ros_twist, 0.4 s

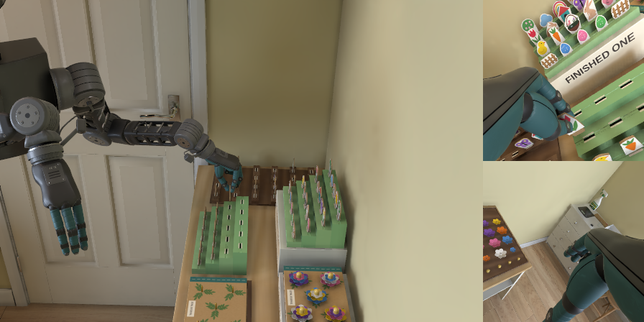R 611 69 463, 0 0 -100, 100 0 0, 96, tips 15 -12 123, 21 106 124, 4 106 125, -13 107 122. L 208 623 138, 6 10 -99, -49 -86 -12, 0, tips 15 -39 124, 23 -52 126, 7 -53 125, -10 -42 56. Base. Camera 1518 -62 1151, -74 41 -53, 48 88 1

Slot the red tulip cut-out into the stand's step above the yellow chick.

right_twist: {linear: {x: 0.000, y: 0.000, z: 0.000}, angular: {x: 0.00, y: 0.00, z: 0.00}}
right_gripper: {position: 0.096}
right_thumb: {thumb_x: 0.000, thumb_y: 0.000, thumb_z: 0.000}
right_index: {index_x: 0.000, index_y: 0.000, index_z: 0.000}
right_middle: {middle_x: 0.000, middle_y: 0.000, middle_z: 0.000}
right_ring: {ring_x: 0.000, ring_y: 0.000, ring_z: 0.000}
left_twist: {linear: {x: 0.006, y: -0.008, z: -0.037}, angular: {x: 0.00, y: 0.00, z: 0.00}}
left_gripper: {position: 0.000}
left_thumb: {thumb_x: 0.000, thumb_y: 0.000, thumb_z: 0.000}
left_index: {index_x: 0.000, index_y: 0.000, index_z: 0.000}
left_middle: {middle_x: 0.000, middle_y: 0.000, middle_z: 0.000}
left_ring: {ring_x: 0.000, ring_y: 0.000, ring_z: 0.000}
cmd_vel: {linear: {x: 0.000, y: 0.000}, angular: {z: 0.000}}
